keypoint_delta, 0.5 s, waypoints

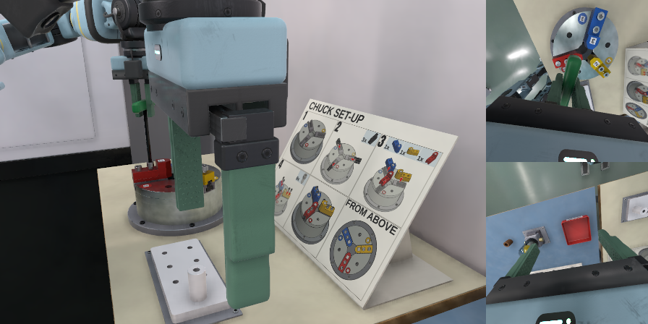R -22 113 217, 0 100 0, -36 0 93, 110. L -225 154 857, 1 100 0, 99 -1 -15, 17. Base. Camera 413, -1 31 95, 100 2 0

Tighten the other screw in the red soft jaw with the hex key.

R500500500 L500505500483499502517499497 B500500500
